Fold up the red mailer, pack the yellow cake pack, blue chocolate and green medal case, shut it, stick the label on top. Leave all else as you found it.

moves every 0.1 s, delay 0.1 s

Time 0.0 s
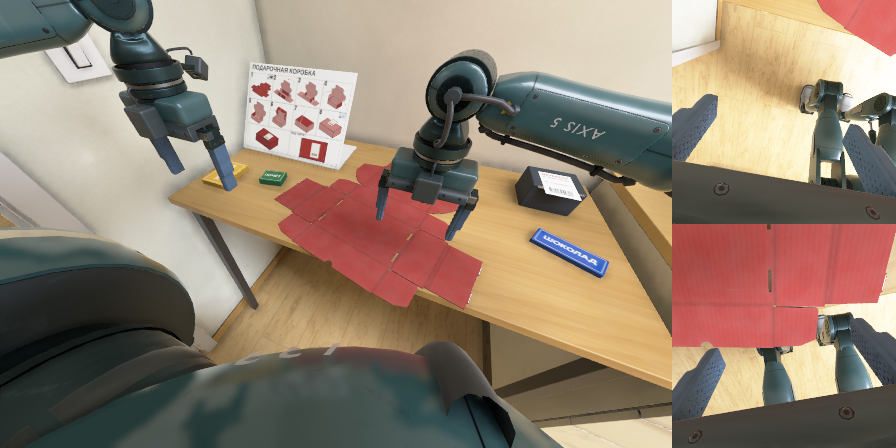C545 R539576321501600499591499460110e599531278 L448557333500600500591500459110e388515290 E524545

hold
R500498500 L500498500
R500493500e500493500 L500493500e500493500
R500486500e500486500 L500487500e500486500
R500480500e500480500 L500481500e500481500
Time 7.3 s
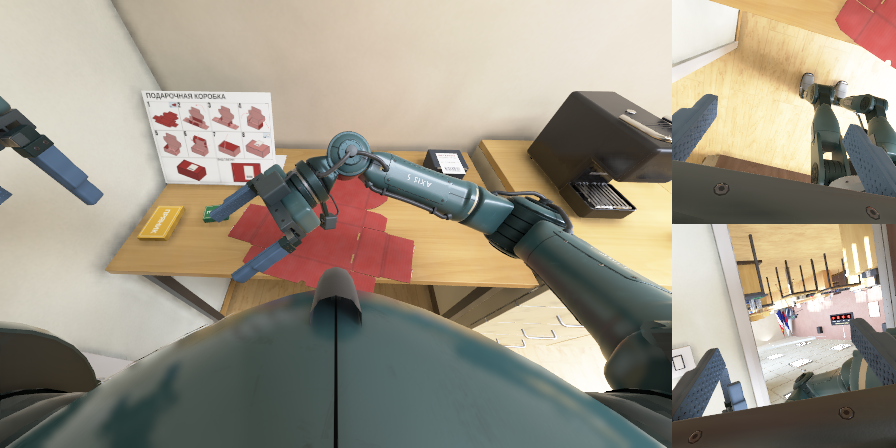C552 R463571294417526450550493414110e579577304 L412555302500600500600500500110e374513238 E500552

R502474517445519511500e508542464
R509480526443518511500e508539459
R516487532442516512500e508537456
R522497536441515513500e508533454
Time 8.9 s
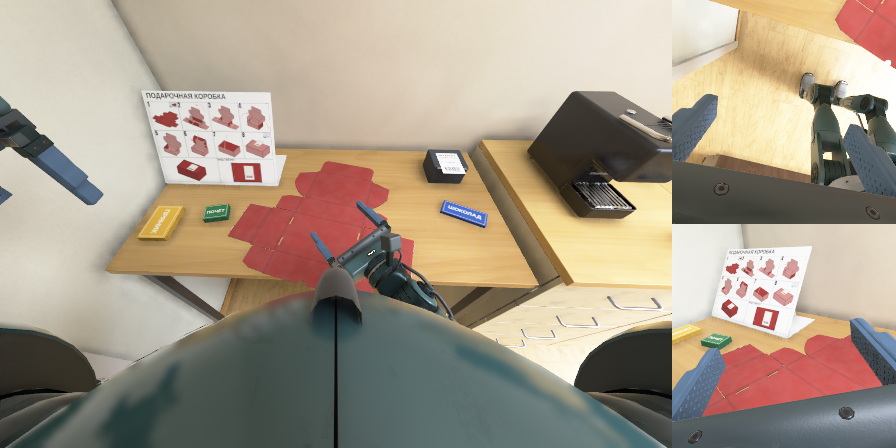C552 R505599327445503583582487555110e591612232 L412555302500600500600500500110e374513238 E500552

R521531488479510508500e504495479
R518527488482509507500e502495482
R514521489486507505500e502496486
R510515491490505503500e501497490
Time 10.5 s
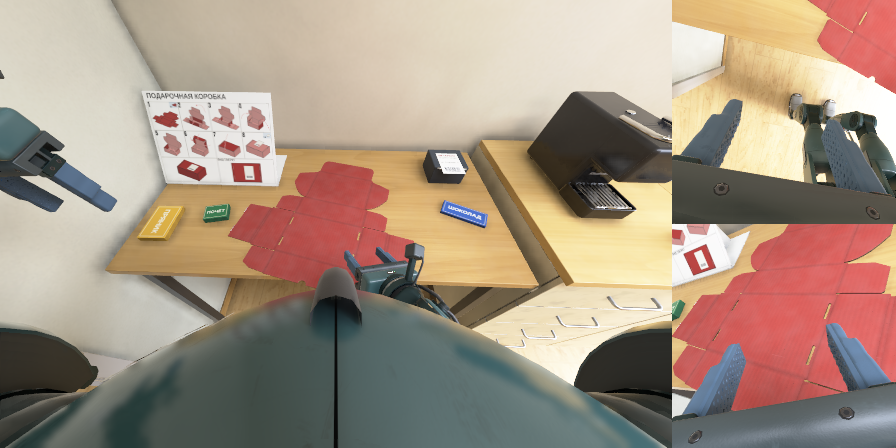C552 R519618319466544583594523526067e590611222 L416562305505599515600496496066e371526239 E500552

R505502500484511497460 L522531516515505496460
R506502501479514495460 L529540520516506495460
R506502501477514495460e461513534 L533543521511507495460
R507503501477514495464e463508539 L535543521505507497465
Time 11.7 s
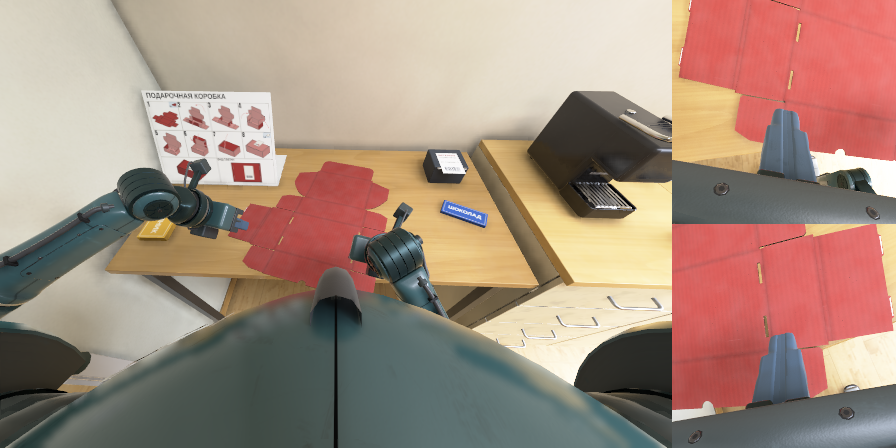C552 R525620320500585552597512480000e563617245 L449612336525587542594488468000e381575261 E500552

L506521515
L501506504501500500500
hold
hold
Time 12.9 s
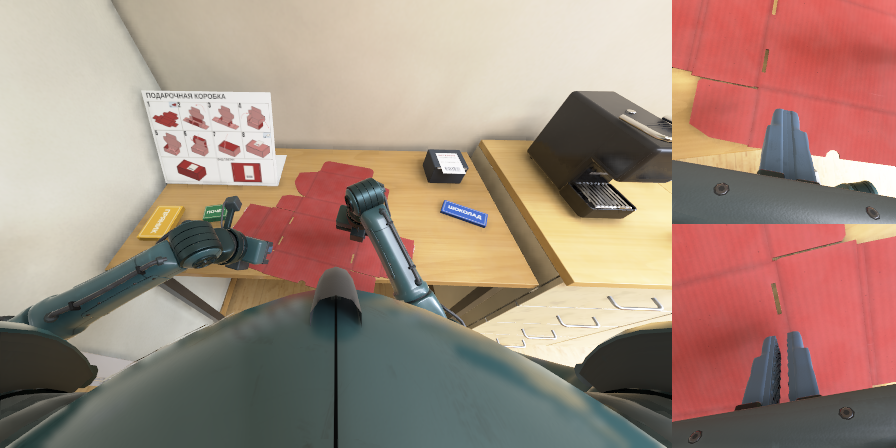C552 R519637343503598520596502473013e550611268 L462625326522584549595493469000e388586257 E500552

R499521507497501500540 L518510471502499502500
R500515500500500500538 L518510471502498502500
R504512499 L518511472503498502500
R519509494 L519514473503499502500
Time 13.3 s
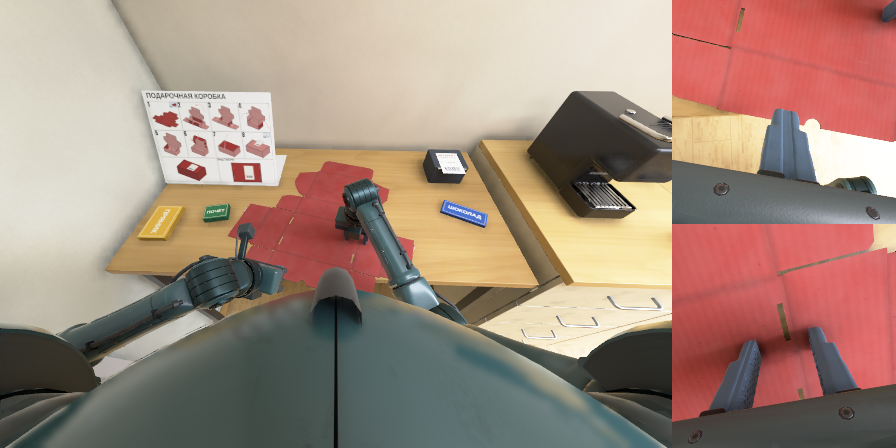C552 R519645347503599514596501472048e548608273 L469630314519583552595497470000e392593252 E500552

R537510487 L518518477502499502500
R548510483 L516524484501499501500
R546510483 L512531491501499501500e510510491
R528510490 L508534499
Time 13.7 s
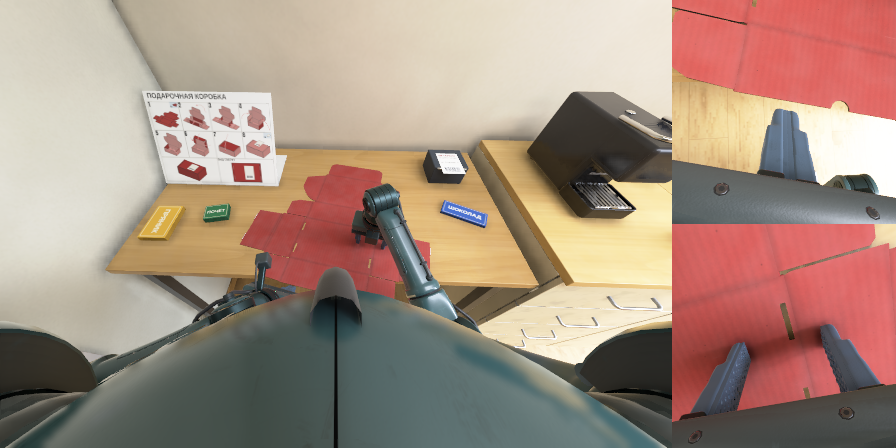C552 R532645343503599515596501473063e555611269 L476639305517582555596500472000e399600246 E500552

R509510496 L506533504
R502509499 L503521504
hold
L500500501
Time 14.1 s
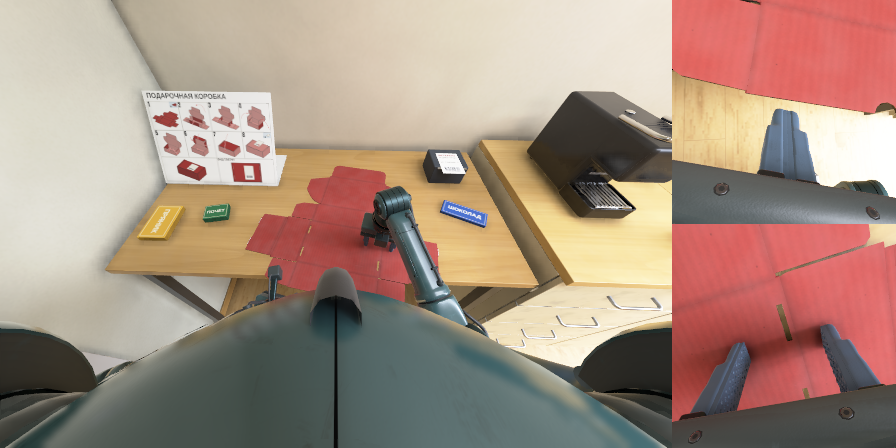C552 R535645341503599514596501473063e559612266 L478650305516582555596500472000e402603244 E500552

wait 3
L500500502
hold
hold
R502509499 L501500501
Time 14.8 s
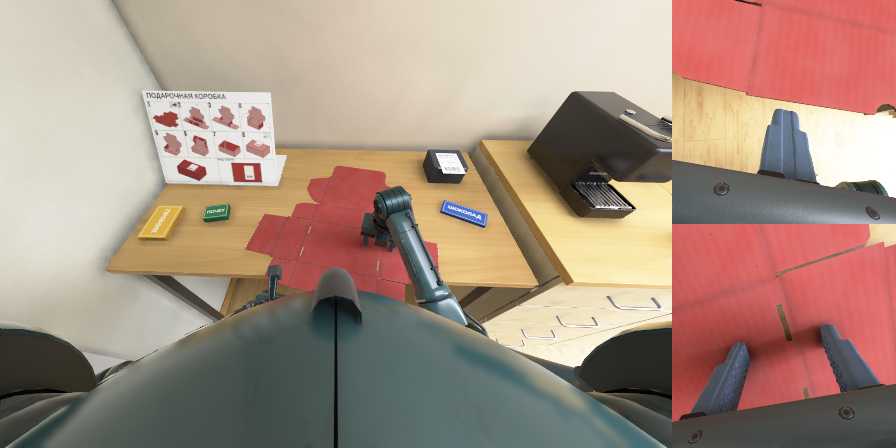C552 R535645341503599514596501473063e559612266 L478650306516582555596500472000e402603244 E500552

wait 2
R502512499 L509500502500496500500
R502514499 L517499504500493500500
R502516499 L515492505
R502518499 L506483506
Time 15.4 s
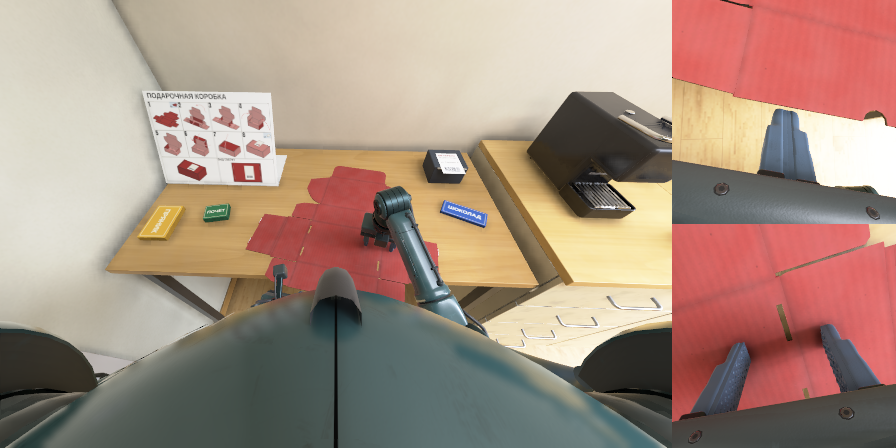C552 R535645342503599514596501473063e559612267 L482650307513582556597500477000e407606245 E500552

L502476509
R502519499 L502472514499500500500e505500517
L505470523496499500500e511501528
L507473531494500501500
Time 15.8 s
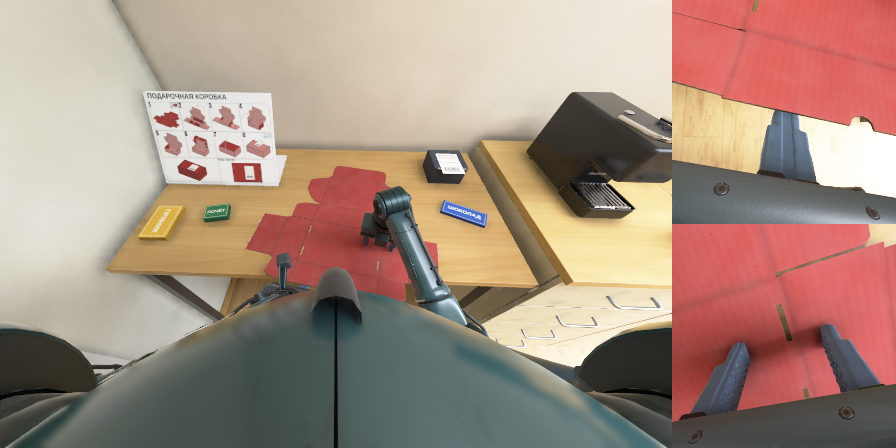C552 R536645342504599515596501472063e559612267 L484641309512583555598500478000e410608249 E500552

L509482537492500502500
R502519498499499500500 L509491540491500502500
L509499540494500501500
L508505538497501501500
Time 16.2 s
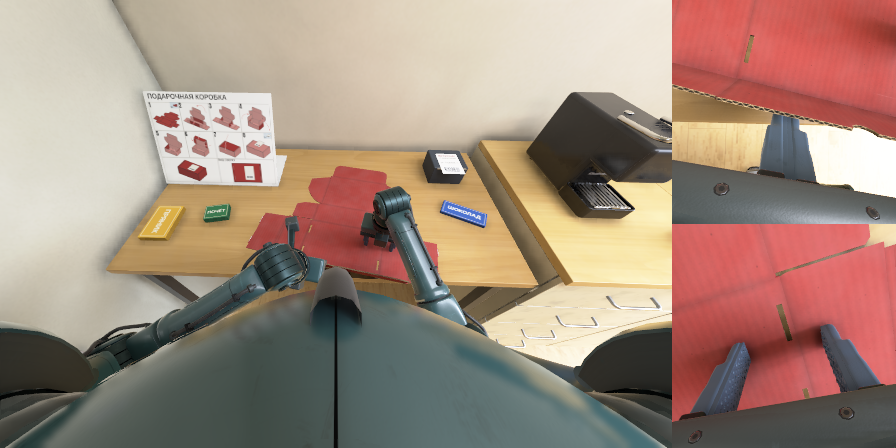C552 R535645342504599515596501472063e558612267 L487633322510589545598500479000e419608264 E500552

L507512534
L506517530
L504518522
L503516516
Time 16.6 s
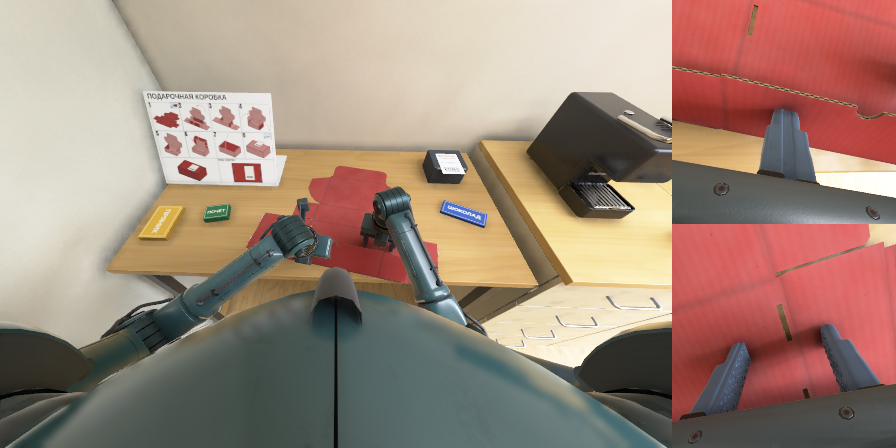C552 R535645342504599515596501472063e558613267 L490637335509590543598500478000e425607271 E500552

L503517515
L503519515
R501519497 L502518512
L501513507
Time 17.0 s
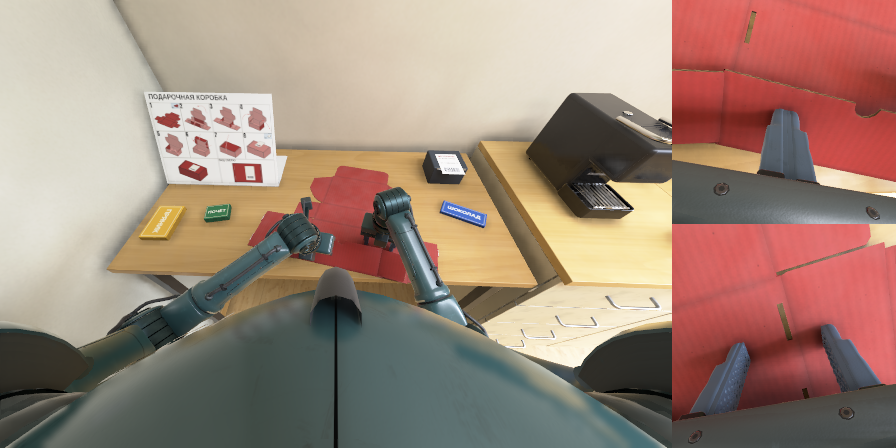C551 R536645343504599516596501471064e559613268 L491639340510589544598500478000e427607273 E500552

L497496492
L491479475498500499500
L482477459496502495500e469498479
L473487455494504490500e454493467
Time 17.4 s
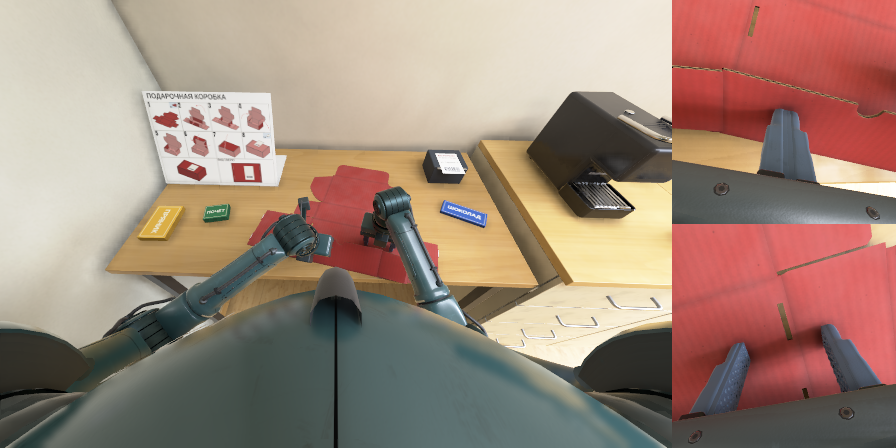C552 R535645342504599515596501471064e558613266 L489635334510590543597500478000e424607270 E500552

L462504465493506488500
L454517481493507487500
L452525500493507486500
L455525513493507487500
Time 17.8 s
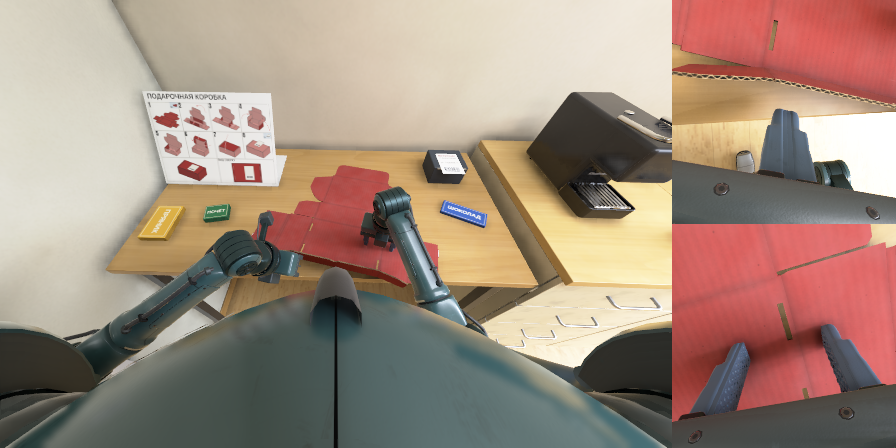C552 R536645342504599515596501471064e558613267 L474635319528590534594482471000e402601255 E500552

L471515514496504492500
hold
hold
hold
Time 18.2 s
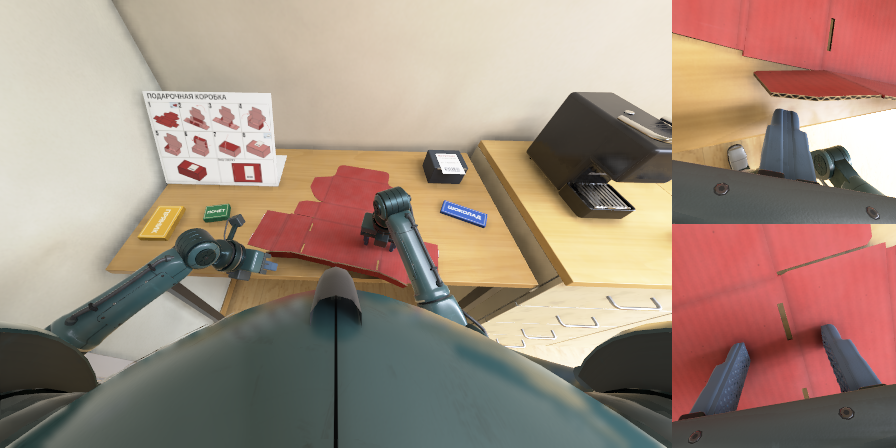C552 R536645342504599515596501471064e558613266 L461641323541587527589468467000e392593250 E500552

hold
hold
L501502501
hold
L501502501
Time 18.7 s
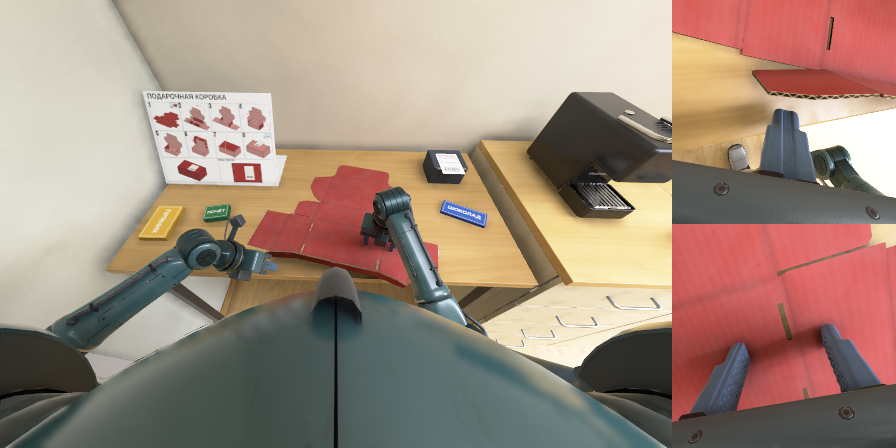C552 R536645342504599515596501471064e558613267 L462641323541587527589468467000e392593250 E500552

hold
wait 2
L497501508500502500500
L494501515500504500500
L497502525
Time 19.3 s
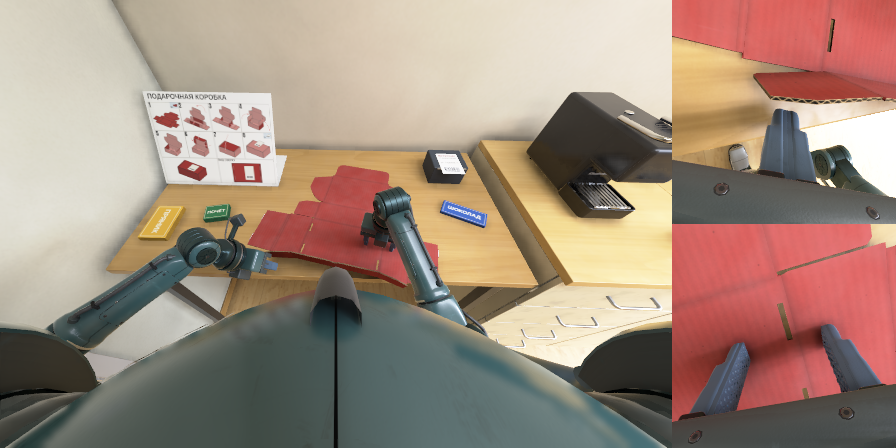C552 R536645342504599515596501471064e558613267 L461641325541587527588469465000e392593251 E500552

L505502530499501500500
L511501532498501500500
L515501531497500501500
L521501525493500502500
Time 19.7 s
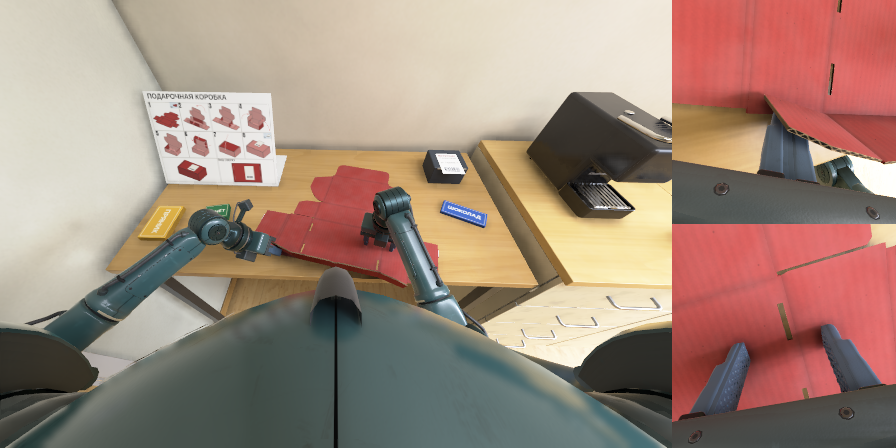C552 R536645342504599515596501471064e558613267 L463641337542587524587468464000e397596260 E500552

L526501519489500503500
L530501511487500504500
L531501504487500504500
L531501495487500504500
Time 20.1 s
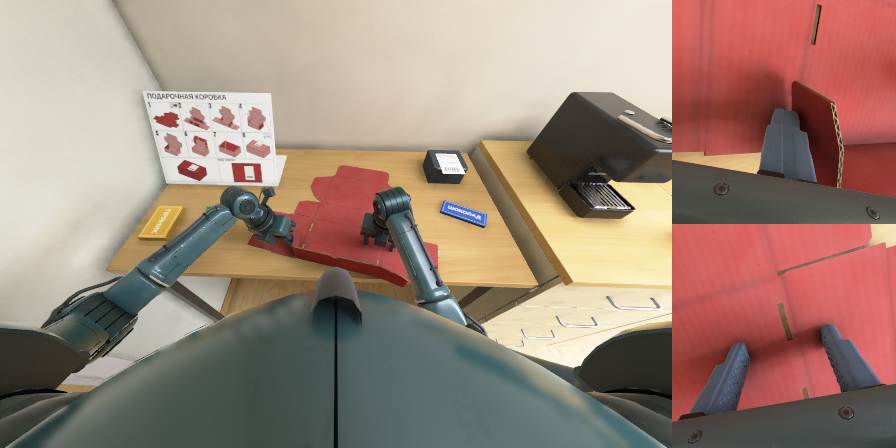C552 R536645342504599515596501471064e558613267 L474641343538592510589466469000e409598275 E500552

L530501488488500503500
L525501480492500502500
L518501476
L510501483
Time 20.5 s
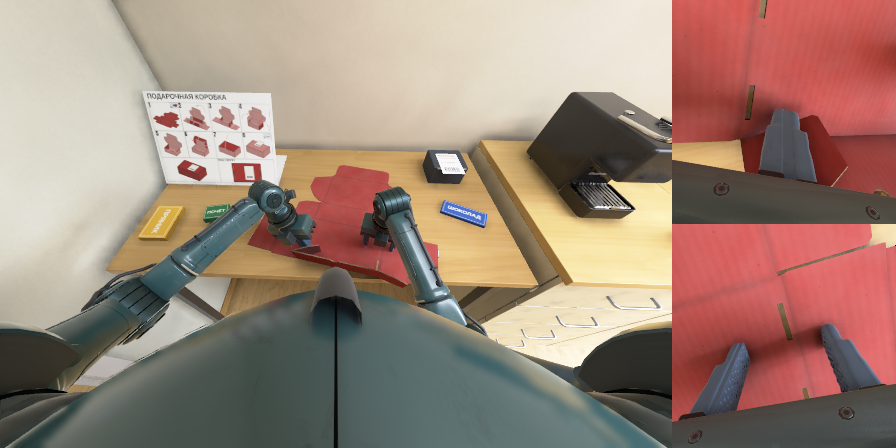C552 R536645342504599515596501471064e558612266 L485641336534594496590466474000e419599281 E500552

L503501499
L499501527500499501500
L494500550502499503500
L481498559506499508500
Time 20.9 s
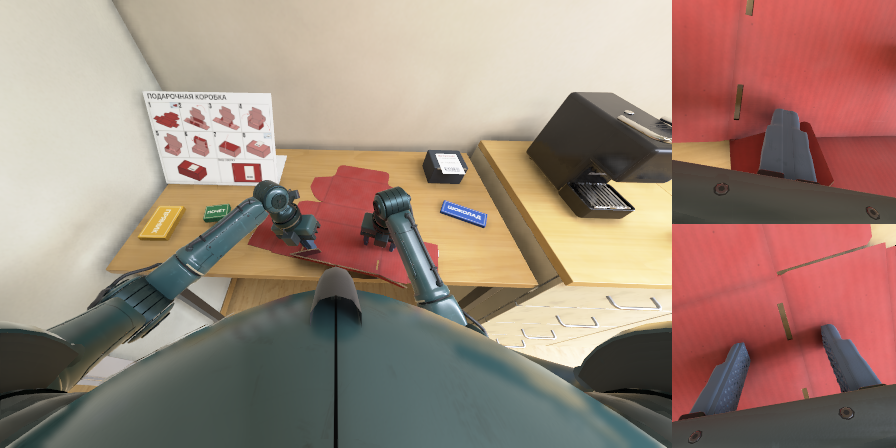C552 R536645342504599515596501471064e558613267 L486641340533594497591467474000e421599282 E500552

L468496558511498512500
L461497556514497515500
L461500555514497516500
L469507559513498514500
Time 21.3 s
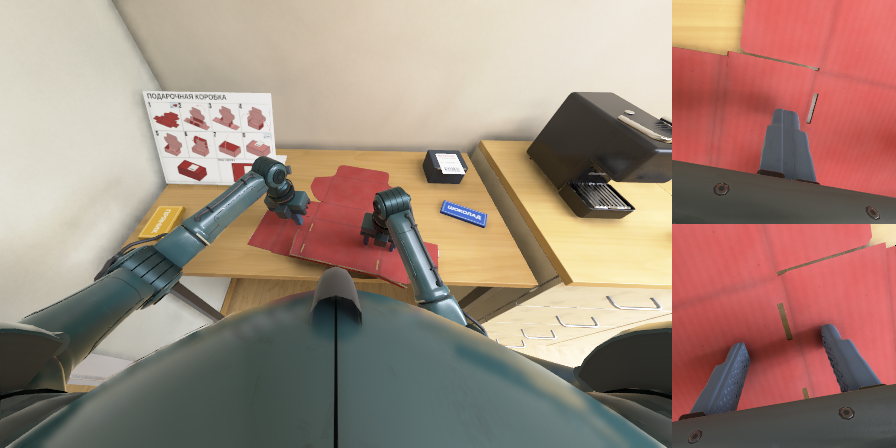C552 R536645342504599515596501471064e558613267 L473639364516598513596488474000e424591293 E500552

L480514557511498512500
L490517538507499508500
L497516515
L499511503
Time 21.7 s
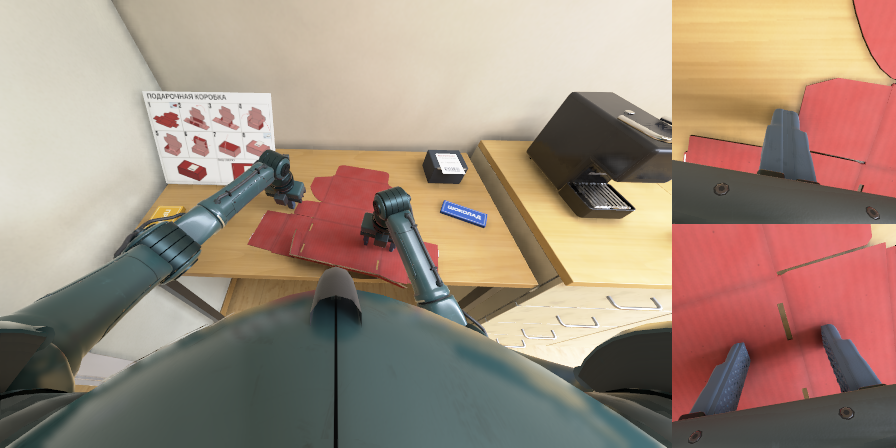C552 R536645342504599515596501471064e558612266 L465644382502597525597505476000e433585300 E500552

L500507501
hold
hold
L504505502
L508503502500499500500
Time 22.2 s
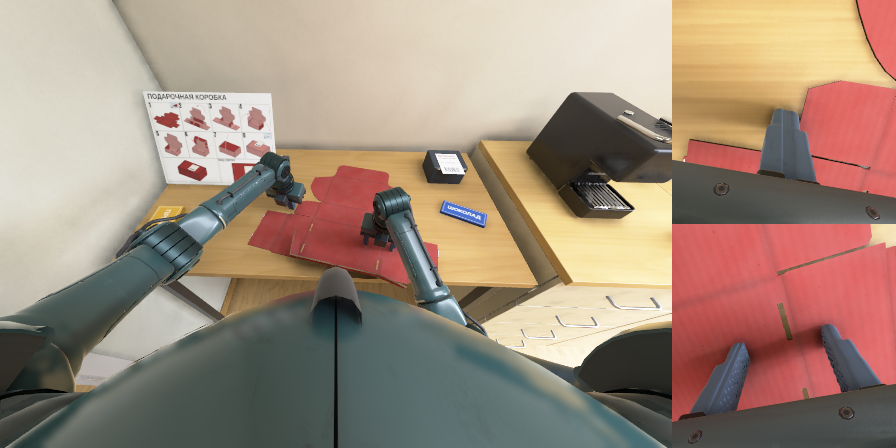C552 R536645342504599516596501471064e558613267 L465644383502596526597505476000e434585301 E500552

L509500502
L506497501500500499500
L505494501498502494500
L505493501497503489500
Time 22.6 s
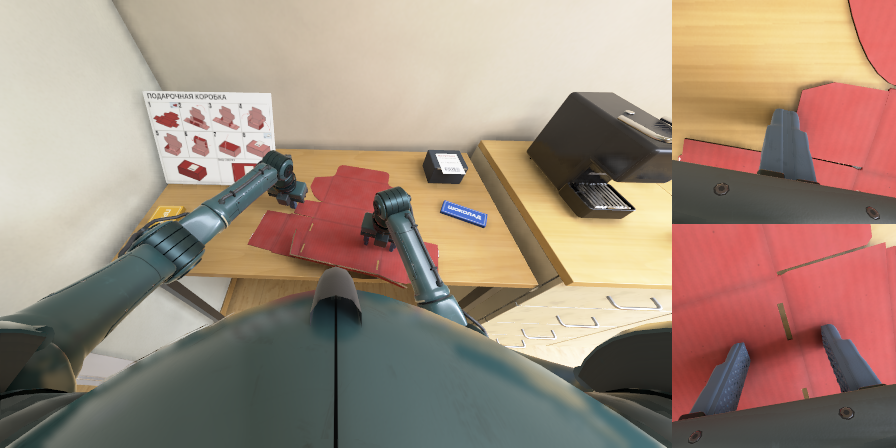C552 R536645342504599515596501471064e559613266 L467643383502596526597505476000e435585301 E500552

L506493501497504486500
L507492501496504486500
L508492501496504486500
L509491500496504486500
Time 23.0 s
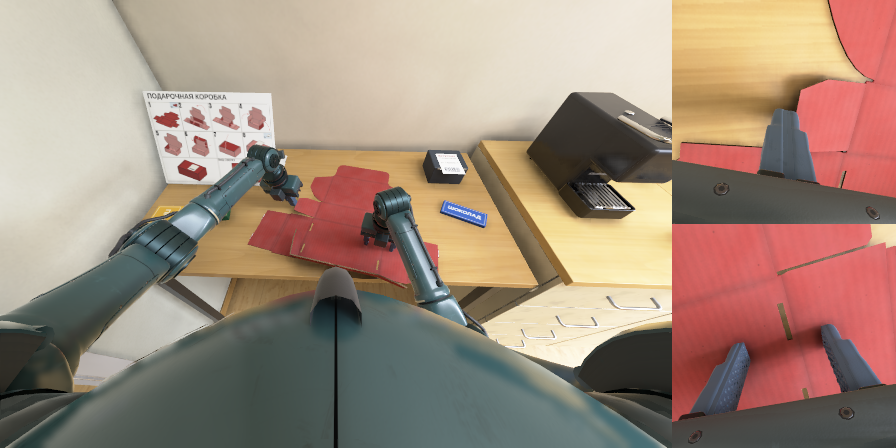C552 R536645342504599515596501471064e559613267 L468640383521596521595486471000e432584301 E500552

L511492500496503485500
L513492499496503485500
L516495498496504485500
L521497497496505485500
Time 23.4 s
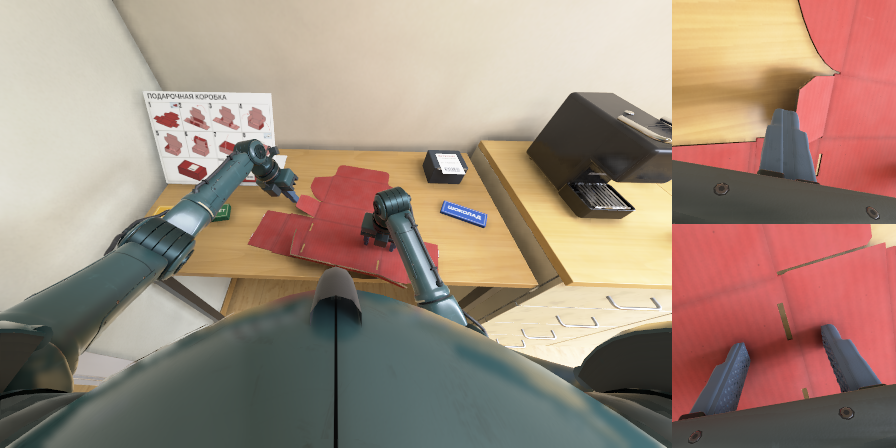C552 R536645342504599515596501471064e559613267 L470635382541590514588465468000e431583301 E500552

L528498495497503490500
L535500493
L538506491499501499500
L530502494
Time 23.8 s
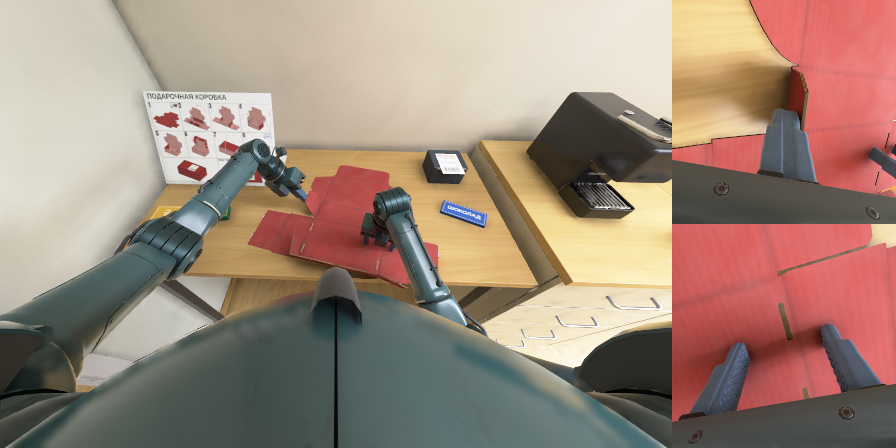C552 R536645342504599515596501471064e558613266 L481633380551586510583455466000e434584302 E500552

L528506493
L528512493
L530521492e513506497
L529525491
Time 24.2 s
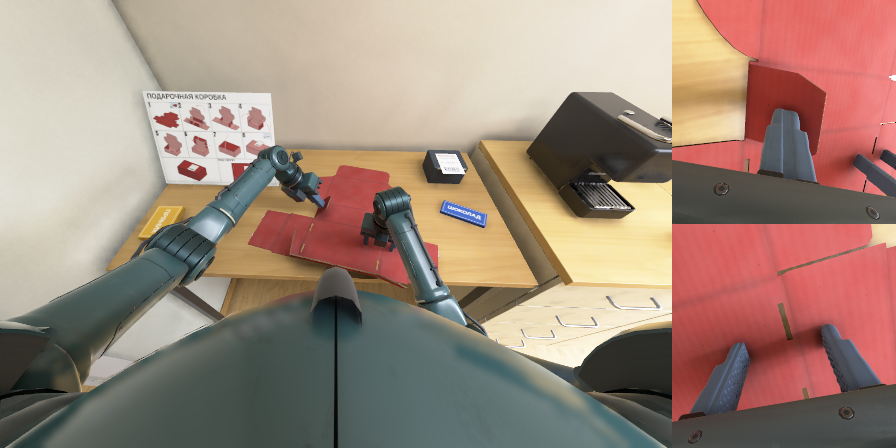C552 R536645342504599515596501471064e558613267 L493636376551585510583455466000e439587300 E500552

L520518494
L507507497500500500540
L497498491503498504540
L489492481505496509540
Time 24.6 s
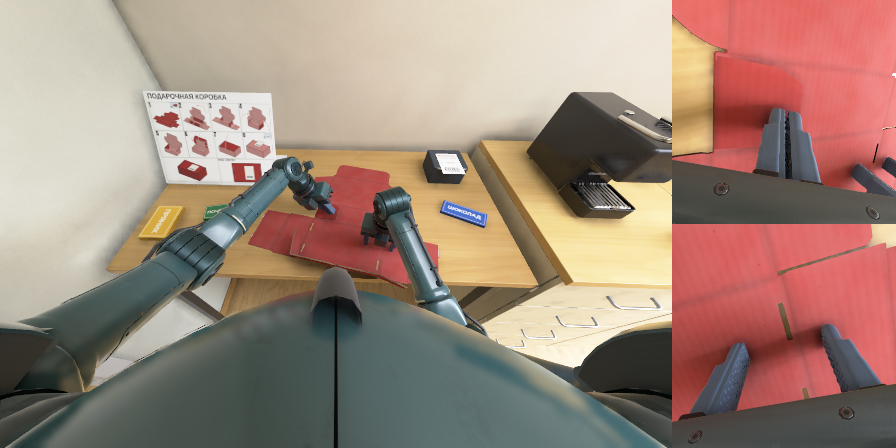C552 R536645342504599515596501471064e558613267 L500641374550586512583456466006e443588299 E500552

L481490476507495512540
L469494478509494515540
L459500480510493517540
L456503481511493517534
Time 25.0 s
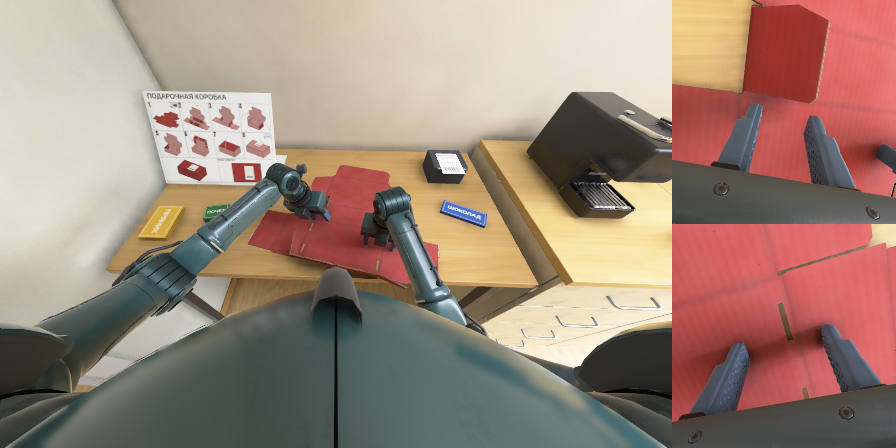C552 R536645342504599515596501471064e558613267 L489638363531592526592478469042e430595291 E500552

L461504478510494516500
L474505468506496511500
L492505463502498505500
L514506474
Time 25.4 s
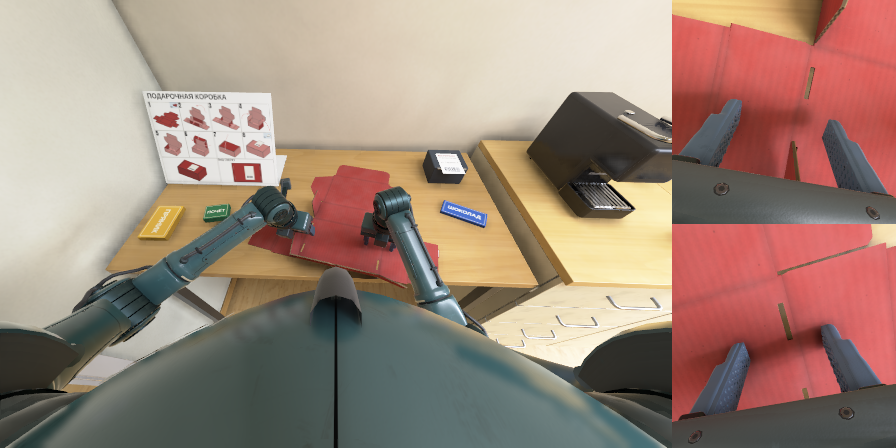C552 R536645342504599515596501471064e558613267 L475639351511592538597499475072e416598281 E500552

L527507491500500500506
L525510505
L514511514499500500512
L508510518
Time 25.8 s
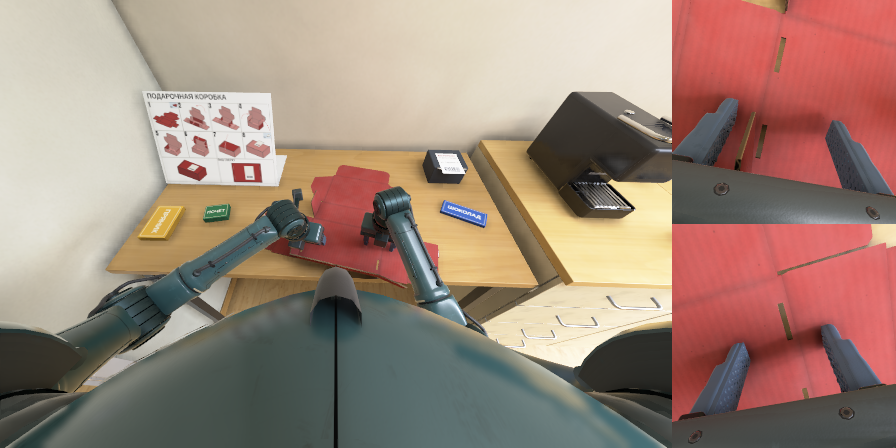C552 R536645342504599515596501471064e558613267 L484642347510592539597500475082e420601279 E500552

R501518497 L505510515499500500509
R501514497 L501511509
R502506497501498500500 L500512507
R506489496508498498500 L504511516
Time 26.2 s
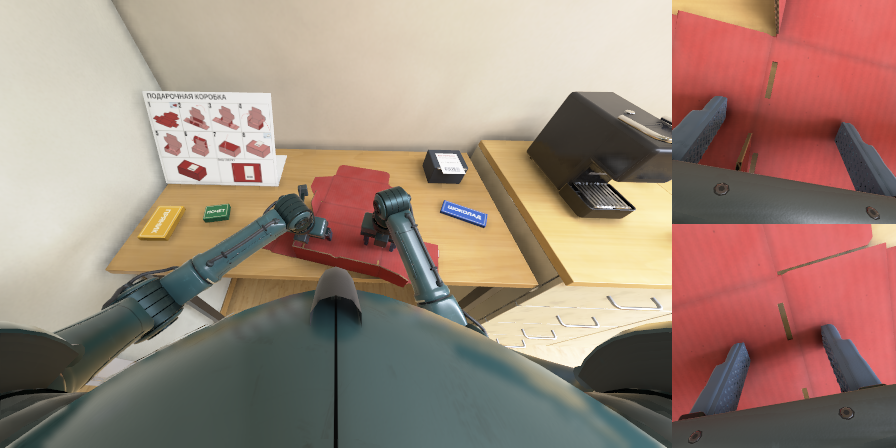C552 R536645342504599515596501471064e558612266 L485644353510592538597500475096e424600282 E500552

R510469495515499496460e516506484 L509510527
R506452497518499495460 L512510532
R501450493519499496460 L510510529
R499458481520497500460 L504510514
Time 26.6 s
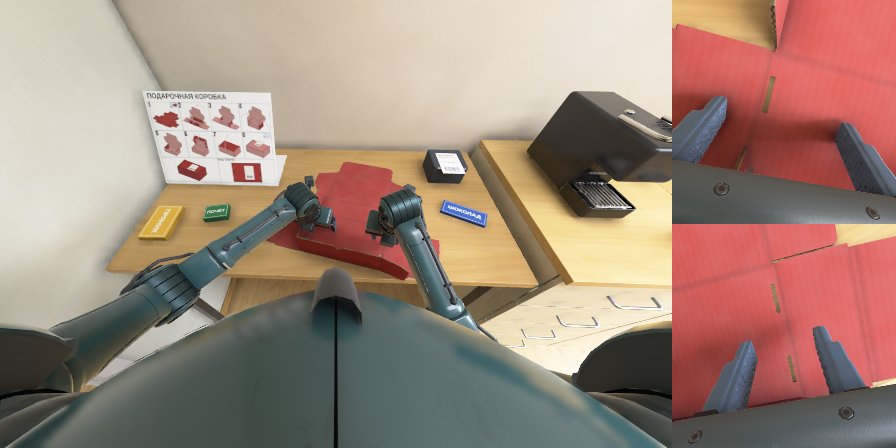C552 R538630339509593536596501473046e563614261 L489644363509592538597501476096e431598288 E500552

R499471467518494503460 L499510501
R500486454512493506500
R502504453504493509500
R507526465495493511500e529495450
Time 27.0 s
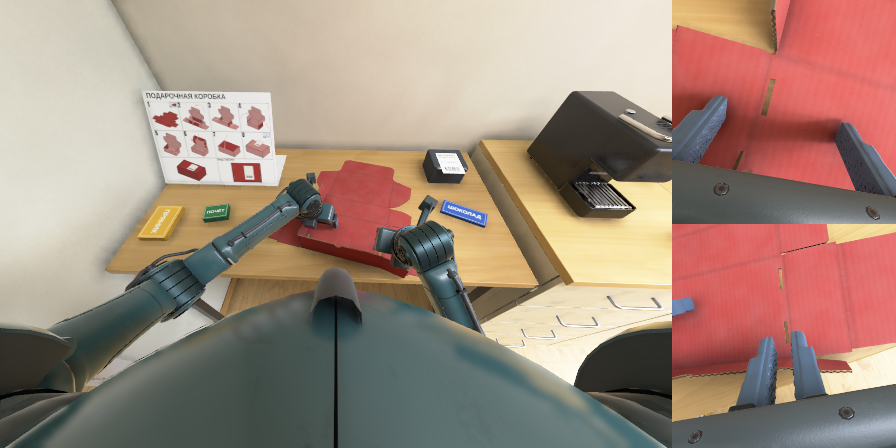C552 R538619323500583556597513482010e570617244 L489644364509592539597501476096e433597289 E500552

R512543480490493513500
R515552493490494513500
R516551498491496511500
R516553499
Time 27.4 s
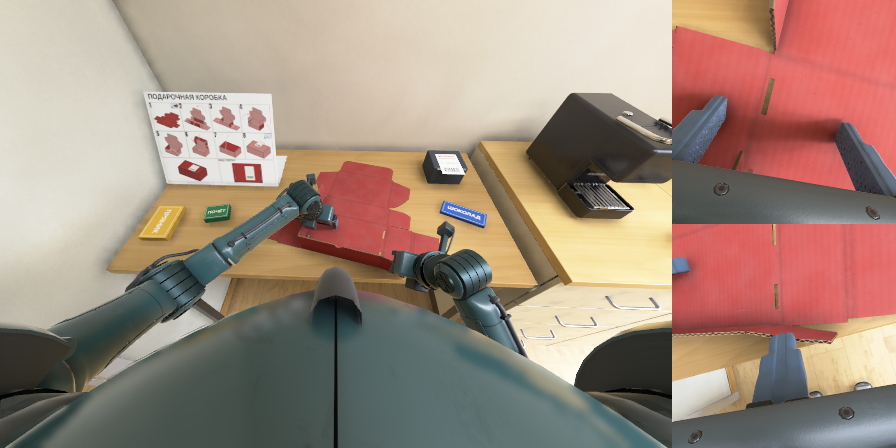C551 R541629318476582552594532492000e582615229 L490644365509592539597501476096e434598290 E500552

R501503504499501498505 L502505505499500500500
hold
hold
R501506501497501498500
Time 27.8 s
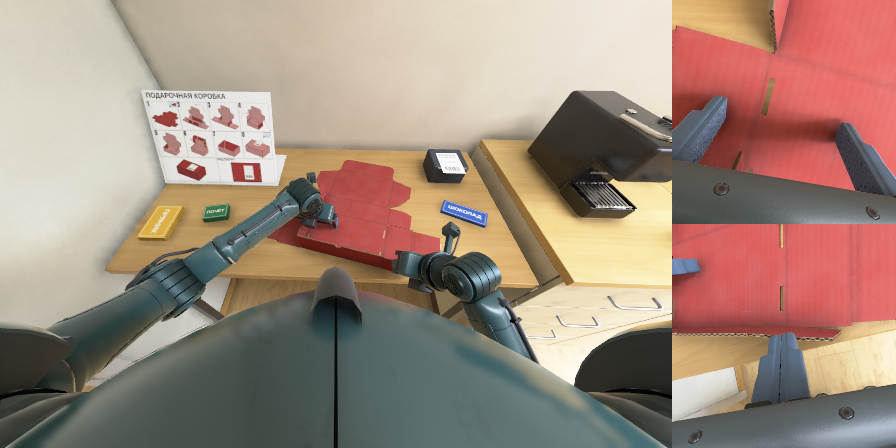C552 R540627317474581553594534494000e583614225 L489644364509592538597501475096e433597289 E500552

hold
hold
L499499498
L498496495
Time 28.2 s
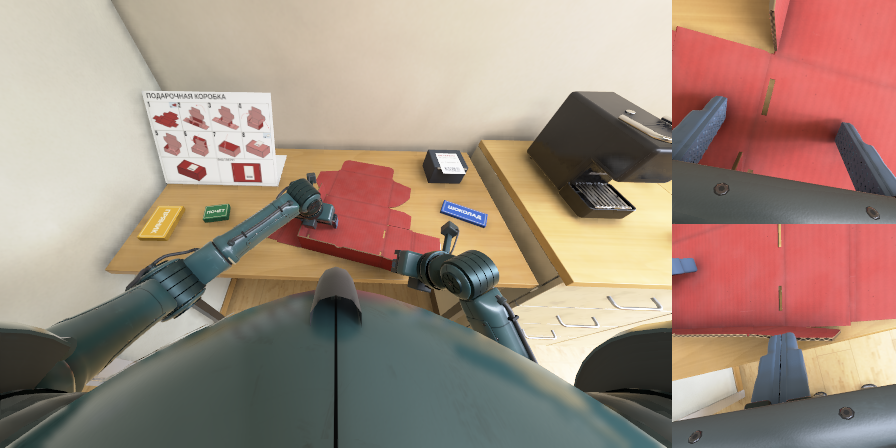C552 R541628317475582552594533493000e583614227 L489644364509592538597501475096e433597289 E500552

L497497490501501499500
R500504500 L496500487501503499500
R499501498 L498505491
R498499494 L500508497
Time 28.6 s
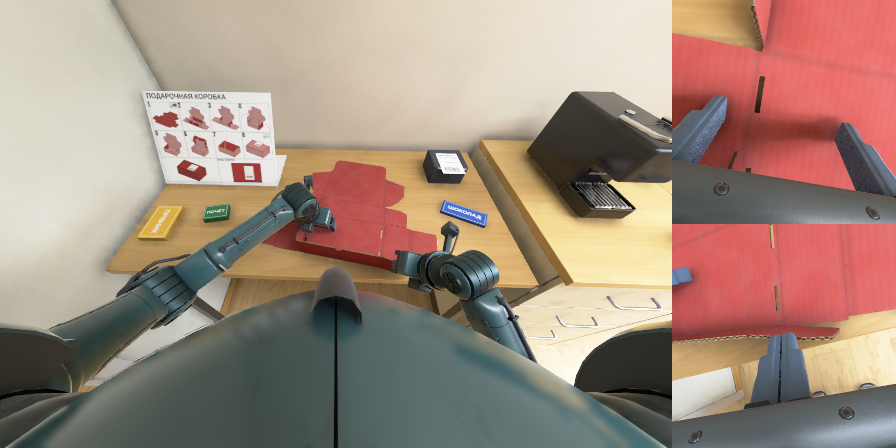C552 R541628317475582552594533493000e583614227 L488643360511592539596500473096e430598287 E500552

R498499485 L501510501
R499502479498500500500 L501513500
R504519487493502499500 L500513500
R509537500488503498500
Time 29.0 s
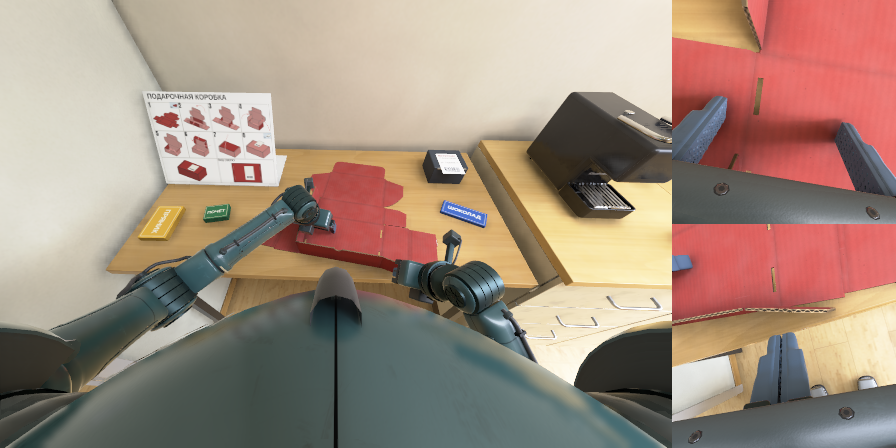C552 R540628311476583550594533491000e583613222 L488644360510591539596501473096e430599287 E500552

R508538507491502499500
R504529507496501500500
R501517504
hold
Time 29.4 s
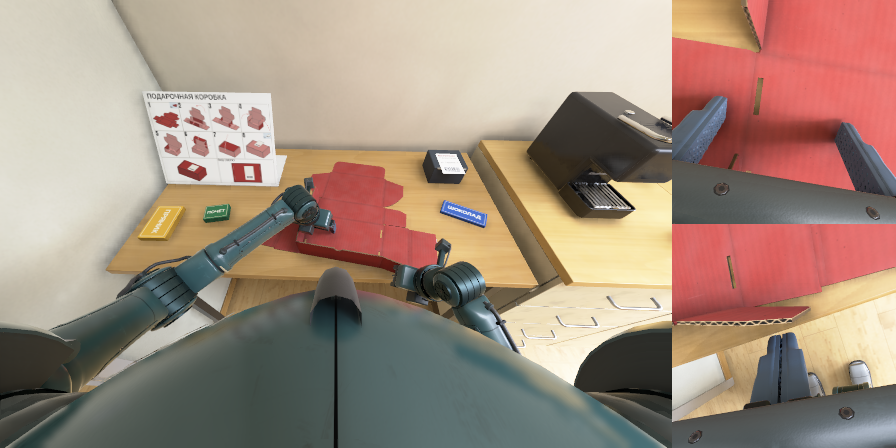C552 R543642312478588541594530485000e582613223 L488644360510592539596501473096e429599286 E500552

hold
R500500501
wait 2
R500501502
R500501503
hold
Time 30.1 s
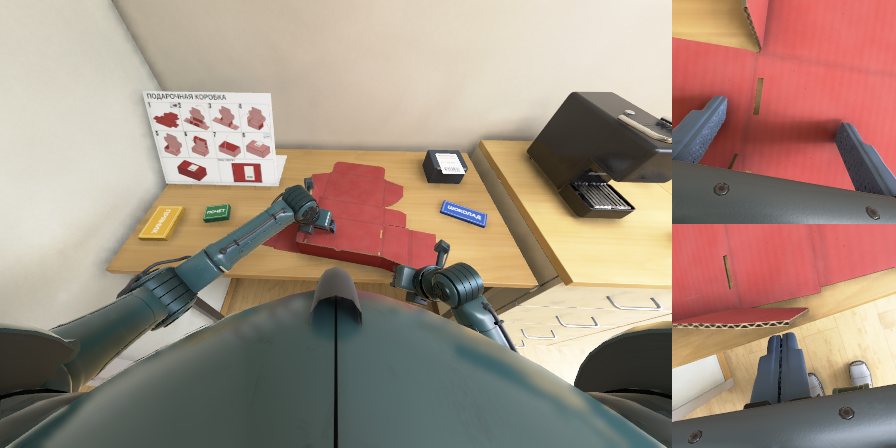C552 R543643313478588541594530485000e582613223 L488644360510592539596501473096e430599286 E500552

hold
hold
L501505501
L501498503
L501492504
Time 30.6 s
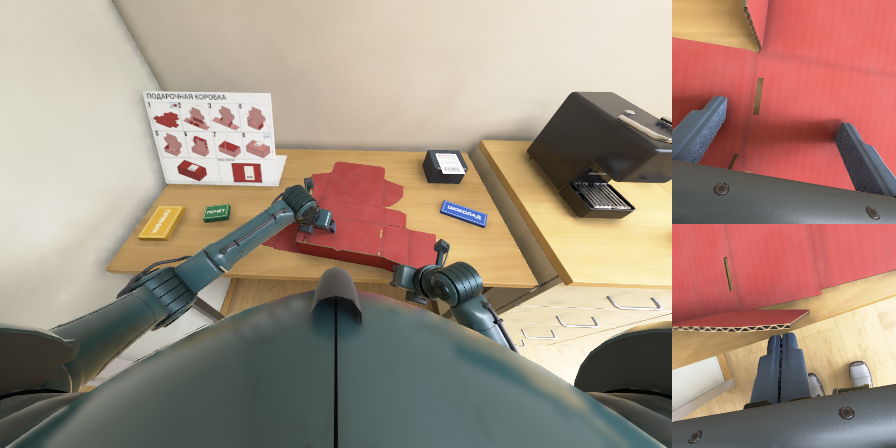C552 R543643313478588541594530485000e582613223 L488644360510592538596501473096e430599286 E500552

L501487504
L501490502
L500496501
hold
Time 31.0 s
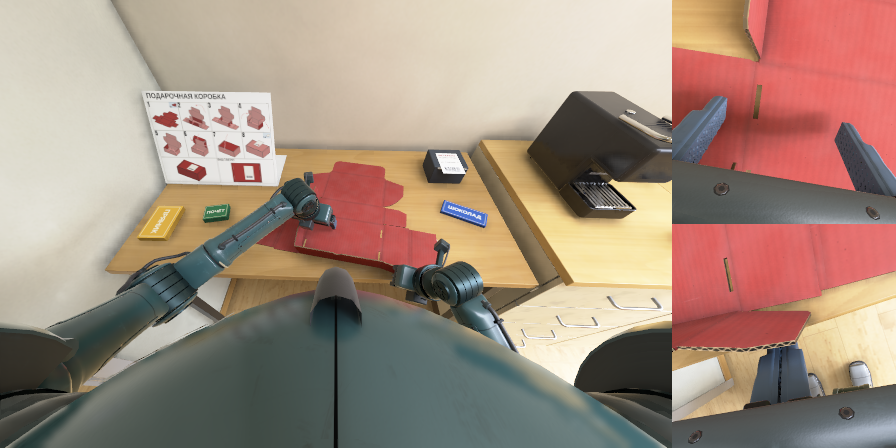C552 R543643313478588541594530485000e582613223 L489640361511592539596500473096e430598287 E500552

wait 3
L499501499
L498500499
hold
hold
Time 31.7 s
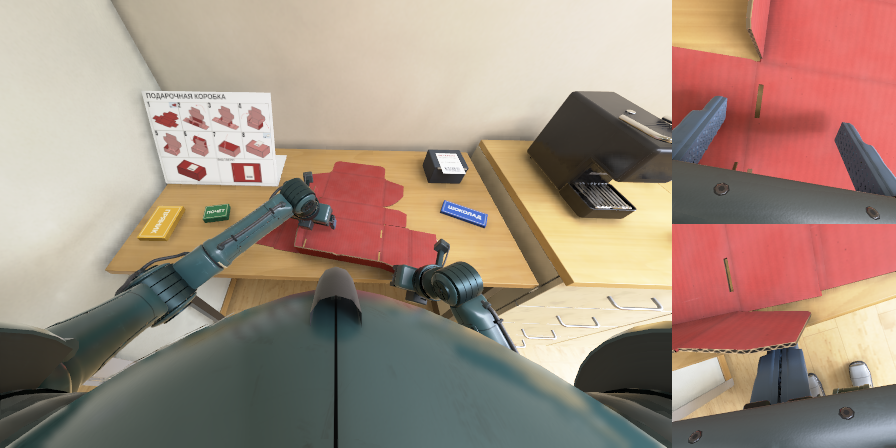C552 R543643313478588541594530485000e582613223 L488640361511592539596500473096e429598287 E500552

hold
L497501490500498500500
L493501480500495500500
L490501475500494500500
